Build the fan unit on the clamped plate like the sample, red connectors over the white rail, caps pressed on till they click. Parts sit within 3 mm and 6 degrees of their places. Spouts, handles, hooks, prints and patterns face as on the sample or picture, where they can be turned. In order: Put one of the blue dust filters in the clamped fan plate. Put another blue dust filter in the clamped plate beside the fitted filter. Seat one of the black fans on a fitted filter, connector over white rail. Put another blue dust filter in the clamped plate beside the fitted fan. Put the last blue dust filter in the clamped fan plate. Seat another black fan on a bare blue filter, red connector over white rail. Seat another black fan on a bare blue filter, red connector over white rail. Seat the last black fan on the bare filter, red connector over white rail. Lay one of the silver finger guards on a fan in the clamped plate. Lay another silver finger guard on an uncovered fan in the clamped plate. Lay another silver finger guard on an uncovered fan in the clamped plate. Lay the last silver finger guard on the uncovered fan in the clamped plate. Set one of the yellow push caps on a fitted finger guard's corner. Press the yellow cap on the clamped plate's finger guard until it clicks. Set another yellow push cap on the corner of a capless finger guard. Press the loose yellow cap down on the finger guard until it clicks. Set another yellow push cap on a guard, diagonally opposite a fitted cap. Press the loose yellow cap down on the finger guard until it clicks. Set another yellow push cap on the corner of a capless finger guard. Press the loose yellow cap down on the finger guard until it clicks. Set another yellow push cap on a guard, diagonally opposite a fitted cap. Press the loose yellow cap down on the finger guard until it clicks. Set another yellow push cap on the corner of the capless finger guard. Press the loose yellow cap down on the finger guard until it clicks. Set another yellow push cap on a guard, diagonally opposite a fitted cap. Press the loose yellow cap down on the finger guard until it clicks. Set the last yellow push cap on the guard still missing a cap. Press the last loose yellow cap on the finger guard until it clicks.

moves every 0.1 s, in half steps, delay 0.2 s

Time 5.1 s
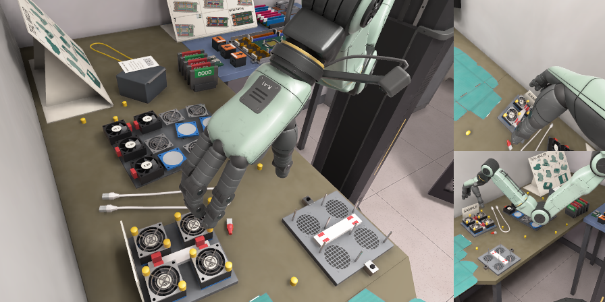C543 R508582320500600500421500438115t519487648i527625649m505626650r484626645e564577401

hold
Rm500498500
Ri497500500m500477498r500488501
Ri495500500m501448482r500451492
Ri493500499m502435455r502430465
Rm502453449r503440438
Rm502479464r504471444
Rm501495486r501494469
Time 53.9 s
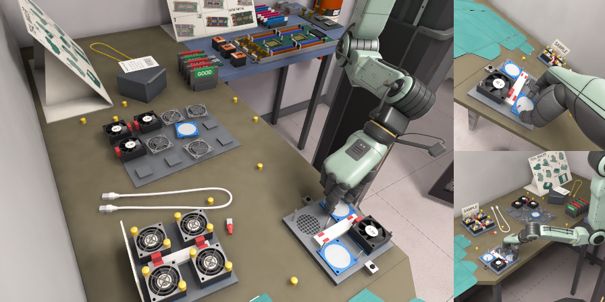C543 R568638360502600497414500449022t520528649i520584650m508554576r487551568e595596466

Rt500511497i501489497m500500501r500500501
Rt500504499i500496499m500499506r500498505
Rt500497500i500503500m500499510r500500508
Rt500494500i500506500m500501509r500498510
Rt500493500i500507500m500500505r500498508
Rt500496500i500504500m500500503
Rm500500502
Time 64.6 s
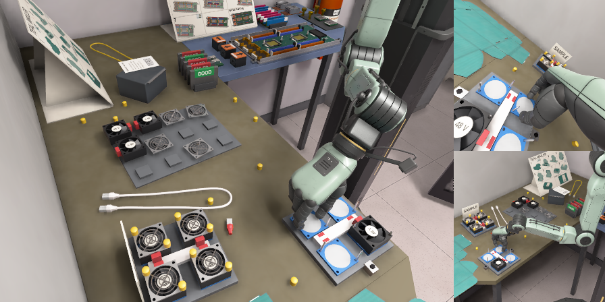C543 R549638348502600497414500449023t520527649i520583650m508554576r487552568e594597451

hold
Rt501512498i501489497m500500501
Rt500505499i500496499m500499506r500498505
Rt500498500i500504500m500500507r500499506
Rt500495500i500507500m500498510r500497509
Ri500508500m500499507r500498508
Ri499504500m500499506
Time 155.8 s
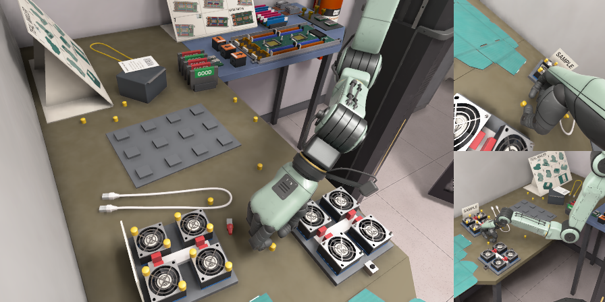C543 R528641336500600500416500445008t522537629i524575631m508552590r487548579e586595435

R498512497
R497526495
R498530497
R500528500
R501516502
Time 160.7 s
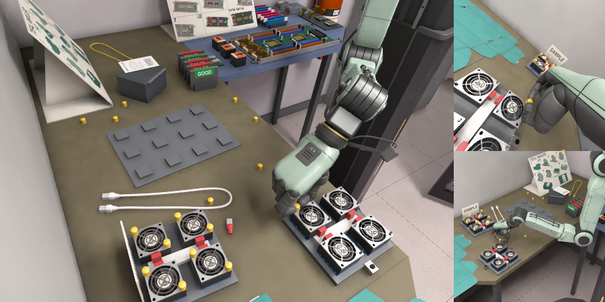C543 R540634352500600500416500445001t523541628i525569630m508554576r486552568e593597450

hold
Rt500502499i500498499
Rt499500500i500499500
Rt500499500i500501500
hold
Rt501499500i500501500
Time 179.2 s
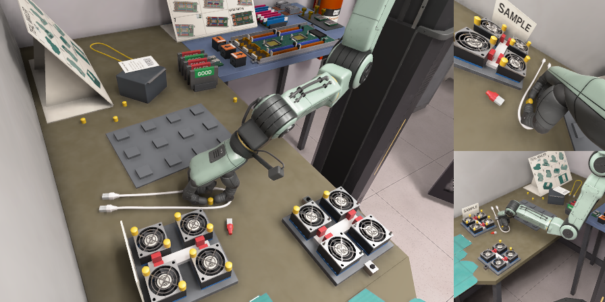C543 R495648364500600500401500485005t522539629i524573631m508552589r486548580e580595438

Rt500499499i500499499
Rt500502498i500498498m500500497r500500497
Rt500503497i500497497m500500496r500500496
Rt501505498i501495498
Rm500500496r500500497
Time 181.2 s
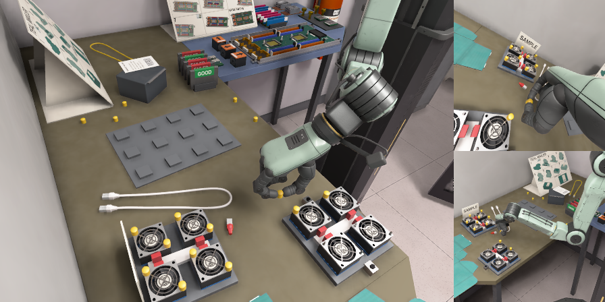C543 R530627355499600500401499486001t522541628i525569630m508554576r486552567e589596440

R592512476
R570522482
R541530487
R518526494
hold
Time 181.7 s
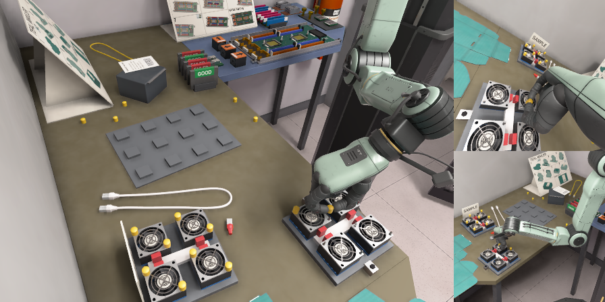C543 R557630348499600500401499485001t522541628i525569630m508554576r486552567e593596439

hold
hold
hold
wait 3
R500504500
R498506501
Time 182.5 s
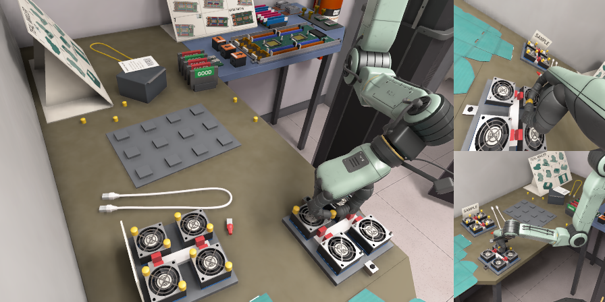C543 R558633347500600500401500485001t522541628i525569630m508554576r486552567e593596440

R497506502
R497506502
R498506501
R500506500
hold
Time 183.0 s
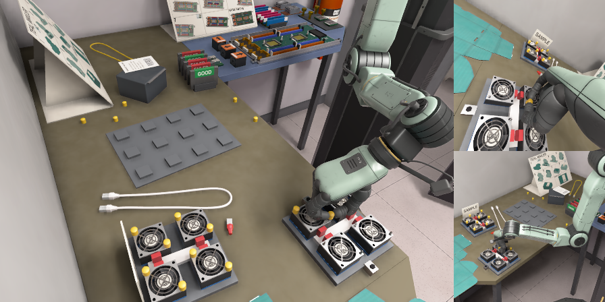C543 R557635348500600500401500485001t522541628i525569630m508554576r486552567e593596440

hold
hold
Rt501502499i500498499
Rt500500499i500499500
Rt500499500i500501500
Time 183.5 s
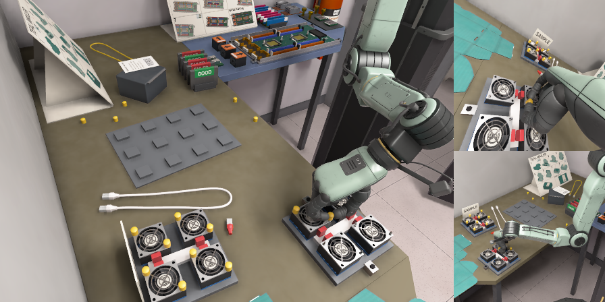C543 R557635348500600500401500485001t522541628i525569630m508554576r486552567e593596440

hold
Rt500499500i500501500
Rt500498500i500501500
Rt500495500i500504499
Rt500496500
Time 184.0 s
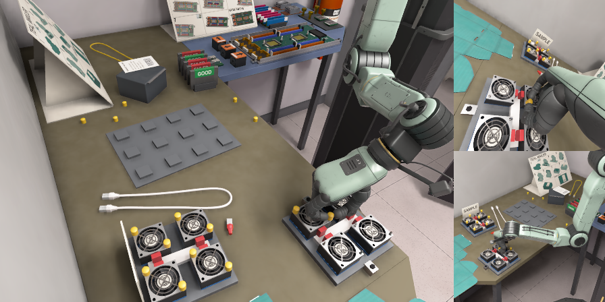C543 R557635348500600500401500485004t522539628i525570631m508554576r486552567e593596440

Rt500499500i499504500m500499504r500498504
Rm500498508r500498506
Rm500498509r500499506
Rm500500507r500499507
R500494500m500500505r500499506
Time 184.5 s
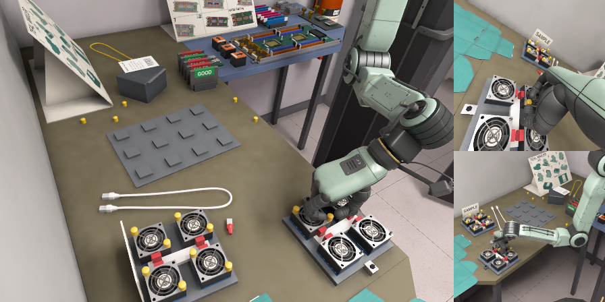C543 R557635348500600500401500485008t522537628i524575630m508552582r486550572e593596440

R500486500m500500504r500498505
R497480499r500499503
R495482499
R491490496
R485498495
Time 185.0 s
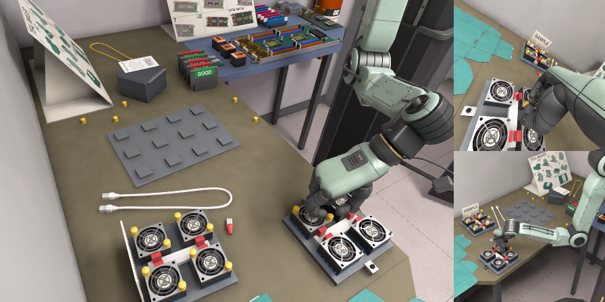C543 R557632347500600500401500485008t522537628i524575630m508552589r486548579e593596440

R486506496
R493516500
R498522501
R500522500
R498526501t500500502
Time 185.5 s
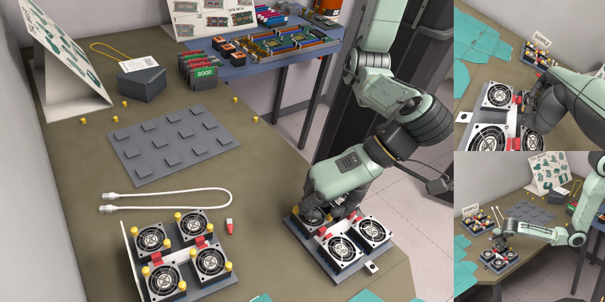C543 R554633347500600500401500485008t522537627i524575630m508552589r486548580e593596439

R497532502
R496534500t501498505
R494532501
Rt502497507
Rt502496508
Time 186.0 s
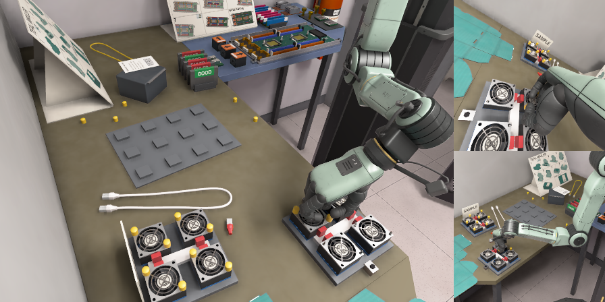C543 R555635346500600499401500485006t521539624i524575630m508552589r486548580e593596439

Rt502496509
R494520501t502495509
R494500501t503495509
R482480513503496501500
R462462530501488502500t502495506
R443458550501482502500t499500500
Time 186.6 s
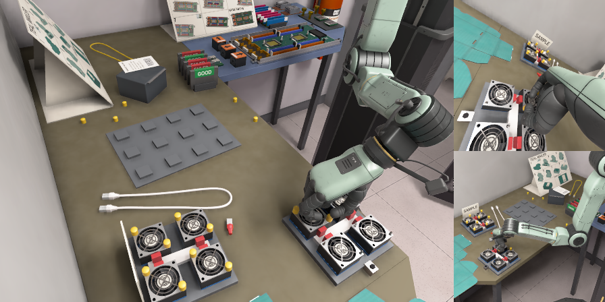C543 R555634346501600499401500485006t522538627i524575630m508552589r486548580e593596439

R430476567500480500500t499503496
R424494575498482501500
R425502577499482503500t499502496
R431504576501482502500
R437504574501484502500
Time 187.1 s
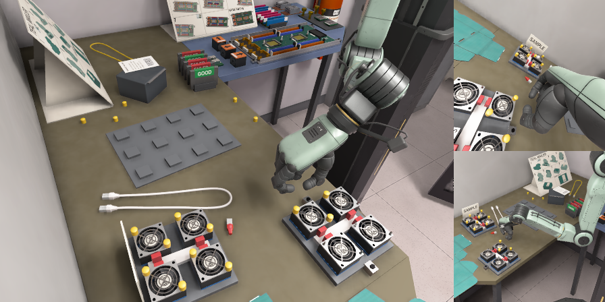C543 R539626361501600500405501470008t523536630i524575630m508552589r486548580e593597451

R444504575499484503500
R449504574499484503500
R452504572501486502500
R459504573501486502500
R468506575500486500500
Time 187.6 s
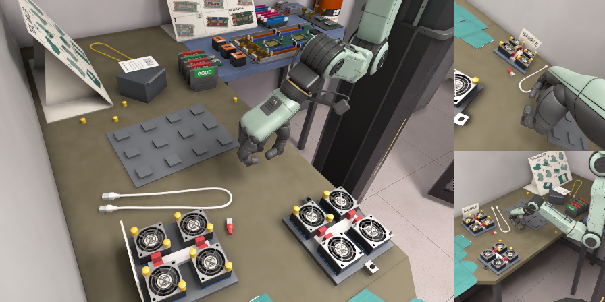C543 R522627382500600500411500454008t522537628i524575630m508552589r486548580e601596461

R471504577500486500500
R477504579501486502500
R481504578501486502500
R486504578503486501500
R491506580503486501500
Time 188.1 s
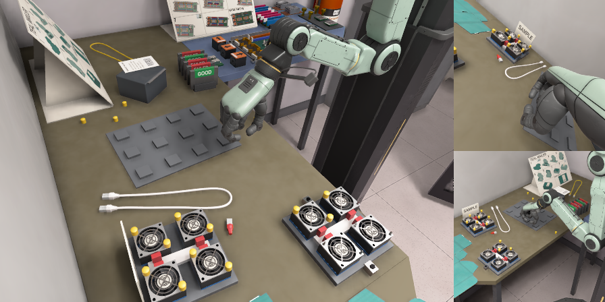C543 R512628403500600499418500442008t522537628i524575630m508552589r486548580e608596461

R492506581500486500500
R495504582502486499500
R498504583503486501500
R499504584503484501500
R500504586502484499500
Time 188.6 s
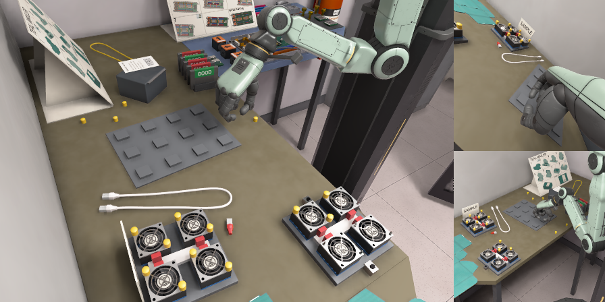C543 R510630426500600499427499431008t522537628i524575630m508552589r486548580e611596455

R501504588502484499500
R500508595503484498500
R501510599503484498500
R501516592503484498500
R502528578503484498500
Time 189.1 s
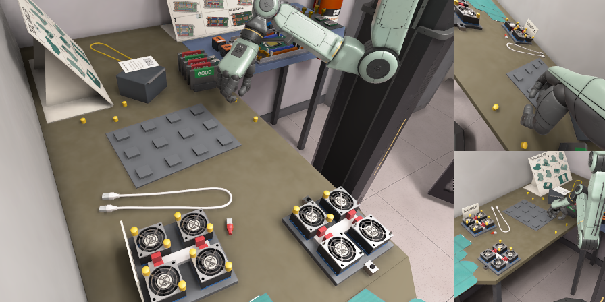C543 R510631450499600499439499421008t522537628i524575630m508552589r486548580e604596451

R501538553
R499542526502496496500
R500530507
hold
R500502500
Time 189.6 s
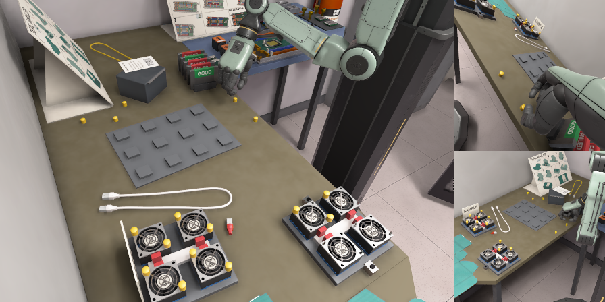C543 R511638468499600499447499415008t522537628i524575630m508552589r486548580e595597454

R500500500
hold
R498510501
R497524502
R497530502
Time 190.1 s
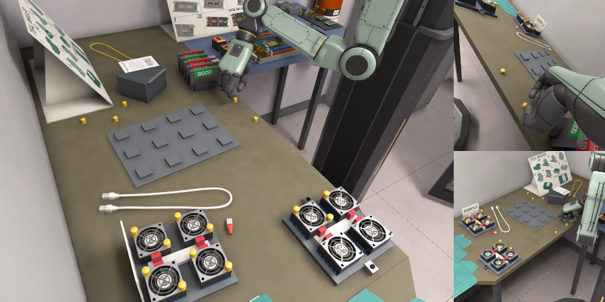C543 R511641469500600500448500415008t522537628i524575630m508552589r486548580e595597454

R498530501
R500520500
R500508500
hold
hold
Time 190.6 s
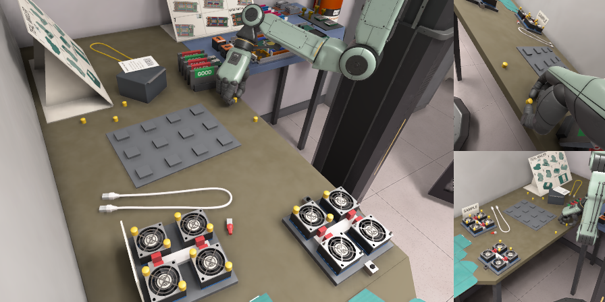C543 R510647469501600500448500415008t522537628i524575630m508552589r486548580e595597454

Rt500501500i500498500
Rt500504500i500495500
hold
Ri501495500
Rt500502500i501495500
Rt500498500i500499500
Rt500500499i500499499m500501499r500500499
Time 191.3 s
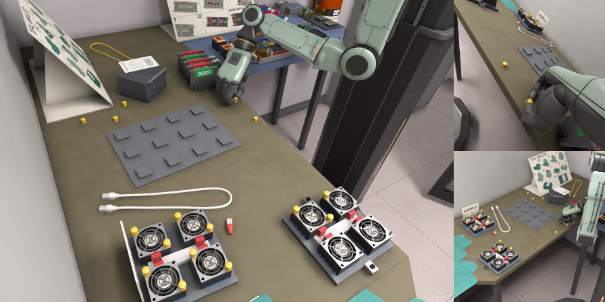C543 R510648469501600500448500415002t522540629i524570631m508552589r486548580e595597454

Rt500503498i500497498m500500496r500500496
Rt501504498
Rt501505499i501496499m500500496r500500496
Rm500500496r500500497
Ri501496498m500500496r500500497
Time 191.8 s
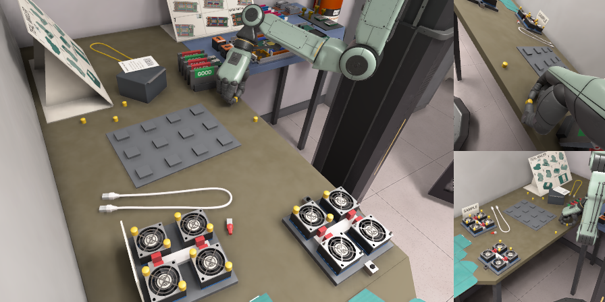C543 R510648469501600500448500415001t522540628i524568630m508552586r486548576e595597454

R500494500m500500496r500501497
R500476500m500500496r500501497
R500456493
R502436471m500500497r500501497
R505432446
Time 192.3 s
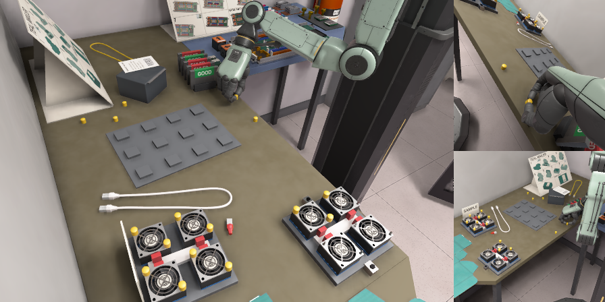C543 R510644469500600500448500415000t522541628i525568630m508552579r486549571e595597454

R510454419498500501500m500501498r500501498
R512478402r500501498
R512490395
R511494393
R511496396
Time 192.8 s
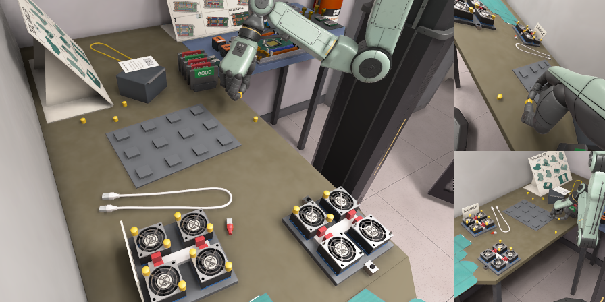C543 R512631449500600501447501415001t522541628i525568630m508553576r486551568e601597452

R513496400
R514496401
R515498403
R516496405
R519496403
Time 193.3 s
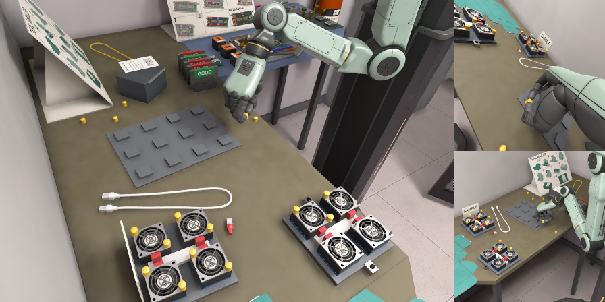C543 R515630421500600501447501415001t522541628i525568630m508553576r486551567e609596455

R523496405
R527496408
R533496406
R541496408
R548496411
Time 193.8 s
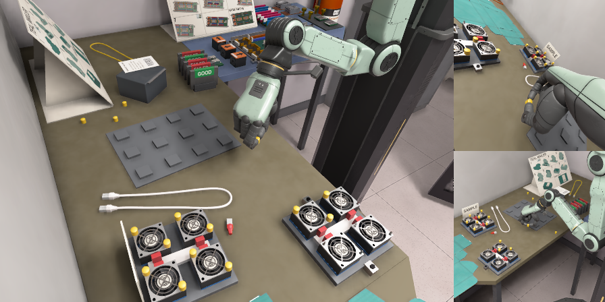C543 R522629395500600501447501415001t522541628i525568630m508553576r486551567e607596460

R558496417
R565498422
R569498424499500498500
R572498425
R576498427
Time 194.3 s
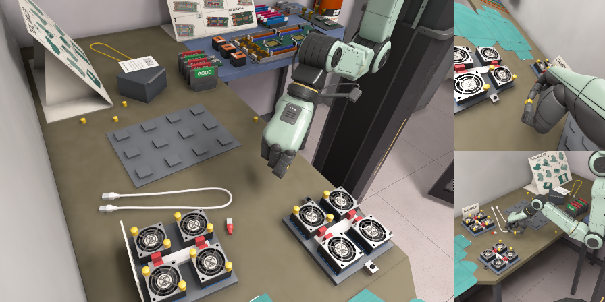C543 R537628372500600501447500415001t522541628i525568630m508553576r486551567e602596463

R580500432
R582500435
R582504438
R574510445
R560518455
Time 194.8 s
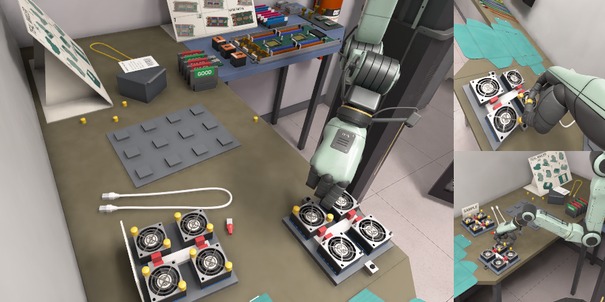C543 R559627353500600501447500415001t522541628i525568630m508553576r486551567e596597459

R537526471
R518526487
R505516497
hold
hold
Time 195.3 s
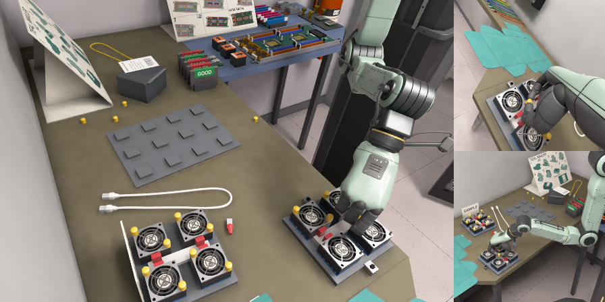C543 R571633344500600500447500415001t522541628i525568630m508553576r486551567e594597454

hold
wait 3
R498500501
R497502499
R497504499
R497504499
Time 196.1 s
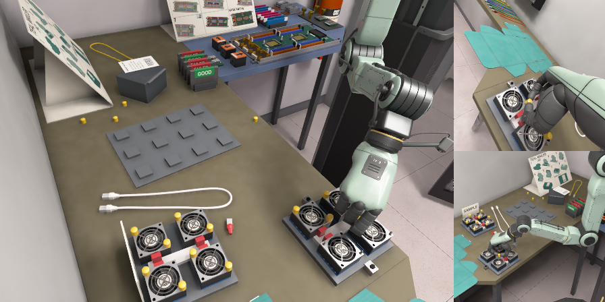C543 R570633344500600500447500415001t522541628i525568630m508553576r486551567e594597454

R497504499
R496506498
R497506499
R500504500
hold
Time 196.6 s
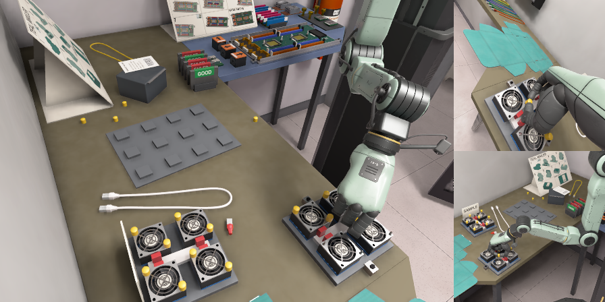C543 R570634343500600500447500415001t522541628i525568630m508553576r486551567e594597454

R500502500
hold
hold
Ri500497499m500501499r500501500
Rt500501500i500499500m500500499r500501500
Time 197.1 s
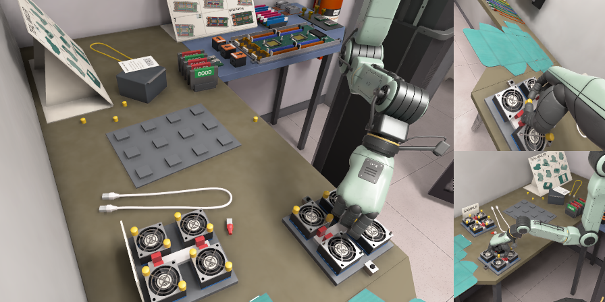C543 R570635343500600500447500415001t522541628i525568630m508553576r486551567e594597454

Rt500499500i500501500m500499500r500499500
Rm500499501r500499500
Rt500499500
Rt500499500i500501500
Rt500497500i500503500
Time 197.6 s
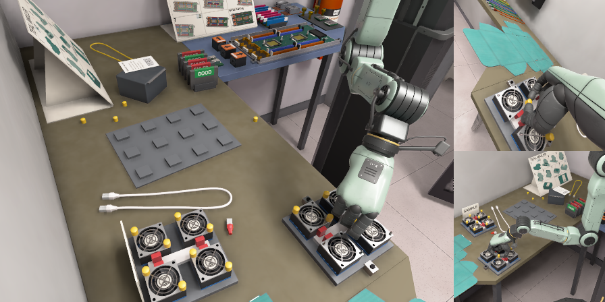C543 R570635343500600500447500415003t522540629i525570631m508553576r486551567e594597455

Rt500495500i499505499
Rt500497500m500500502r500500502
Rt500499500i499503500m500499507r500499506
Rt500502500m500500507r500499506
Rm500500507r500499507
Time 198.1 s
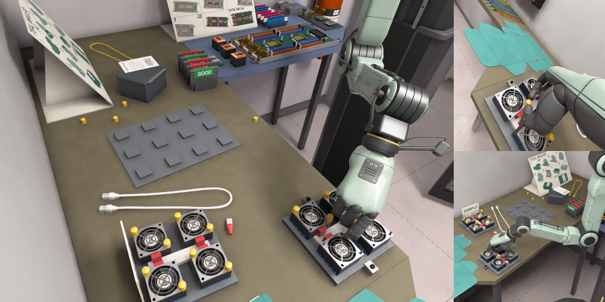C543 R570635343500600500447500415009t522535628i524574630m508553577r486551568e594597455

R500498500m500500506r500499506
R500490500m500500505r500499505
R500480500r500499503
R498480497r500500502
R498486492m500500501r500500501
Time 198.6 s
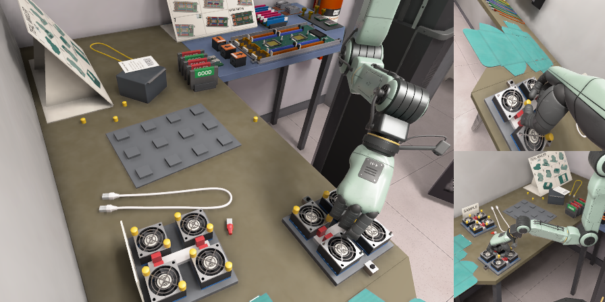C543 R570635343500600500447500415008t522537628i524575630m508552587r487549577e594597454

R496494489
R496500486
R497510490
R498518497
R500522500
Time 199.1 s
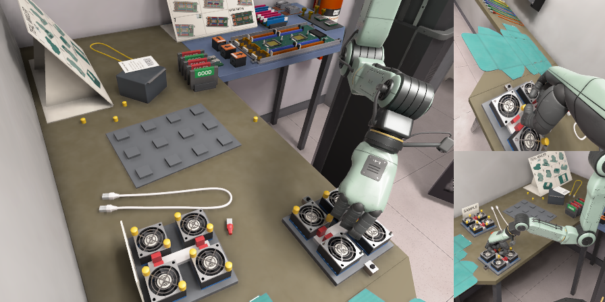C543 R569631341500600500447500415008t522537628i524575630m508552589r487548580e594597451

R500524500
R500530500
R497534499
R497534499t501498504
hold
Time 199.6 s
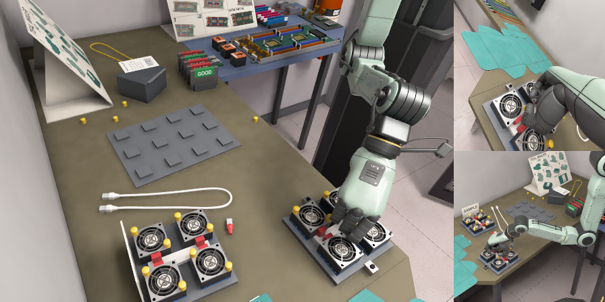C543 R569634341500600499447500415006t522539625i524575630m508552589r487548580e594597451

Rt501497506
R495530496t501496507
R495526496t501496508
R495510496t501495509
R493492500
R474472515501496502500t501495508
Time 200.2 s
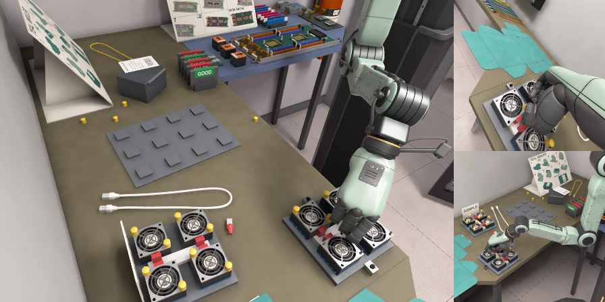C543 R569634341501600499448500415006t522539625i524575630m508552589r487548580e594597451

R454456536501490502500
R436462552498490501500t499501498
R421484563498490501500t499503495
R418498562500490500500t499503495
R420502561500490500500
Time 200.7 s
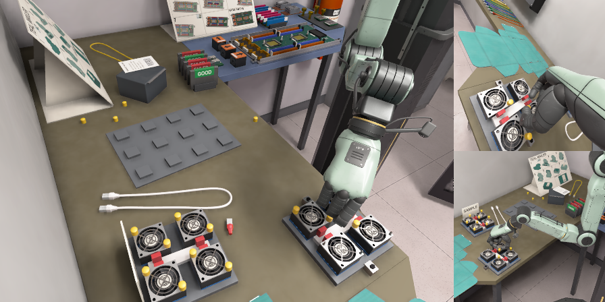C543 R559627347500600500452500412011t523534634i524575630m508552589r487548580e594597454

R423502562501490502500
R425502565501490502500
R431502571501490502500
R436504577501492502500
R450506585503492501500
